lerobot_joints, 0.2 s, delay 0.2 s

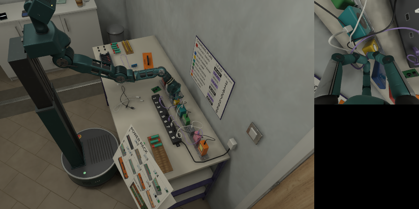R joints 13 55 42 -35 -56 -118, 727 -198 100, 28 -7 -96, -47 86 -20, 2, tips 0 -7 135, 9 5 153, -9 5 137. Torso joints 684. Base. Camera 221 -1145 1298, 22 60 -77, 94 -34 1
{"j1.pos": 12.5, "j2.pos": 54.8, "j3.pos": 41.9, "j4.pos": -35.2, "j5.pos": -56.1, "j6.pos": -118.3, "grip.pos": 1, "thumb_x.pos": 0.0, "thumb_y.pos": -7.0, "thumb_z.pos": 135.3, "index_x.pos": 9.2, "index_y.pos": 5.3, "index_z.pos": 152.9, "middle_x.pos": -9.0, "middle_y.pos": 5.2, "middle_z.pos": 137.3, "t1.pos": 683.9, "forward.pos": 0.0, "left.pos": 0.0, "turn_left.pos": 0.0}

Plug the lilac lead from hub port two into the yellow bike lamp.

{"j1.pos": 12.5, "j2.pos": 55.1, "j3.pos": 39.5, "j4.pos": -35.9, "j5.pos": -54.7, "j6.pos": -117.1, "grip.pos": 0, "thumb_x.pos": 0.0, "thumb_y.pos": 3.5, "thumb_z.pos": 126.5, "index_x.pos": -0.3, "index_y.pos": 0.2, "index_z.pos": 147.6, "middle_x.pos": 6.9, "middle_y.pos": -4.3, "middle_z.pos": 122.7, "t1.pos": 683.6, "forward.pos": 0.0, "left.pos": 0.0, "turn_left.pos": 0.0}
